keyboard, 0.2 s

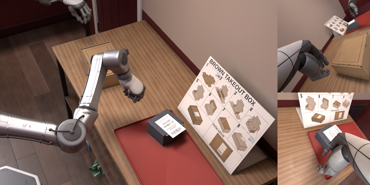R -39 1166 1165, -22 94 26, 86 31 -40, 18, tips 15 27 134, 16 75 136, 7 46 80, -11 43 71. L -297 1139 1699, 35 93 -14, -85 37 37, 10, tips 16 -37 134, 25 -63 135, 7 -63 136, -11 -64 131. Base. Camera 1333, -1 70 71, 100 1 0

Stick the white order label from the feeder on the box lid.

R> d38 f2 s42 i1 e7 j7 x7 thumb 0 2 -1 index 1 -8 -2 middle 0 1 -2 ring 0 1 -2 L> x5 thumb 0 -1 1 index 1 1 1 middle 0 1 1
